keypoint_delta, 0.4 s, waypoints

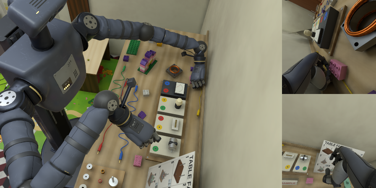R 41 778 386, 11 98 18, 86 0 -51, 17, tips 17 24 106, 17 70 107, 6 44 74, -10 40 66, -22 39 60. L 368 1104 852, 43 87 -26, 52 0 85, 0, tips 17 -40 106, 19 -51 108, 7 -44 66, -10 -40 59, -21 -40 53. Base. Camera 1104, 3 81 59, 100 -4 0

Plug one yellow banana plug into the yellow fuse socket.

R502501500496499502503499497t500500500i500501500m500500500r501500500l500500499 L502488500502499505498499497t502489494i502510494m500499496r500498497l500500499 B500500500
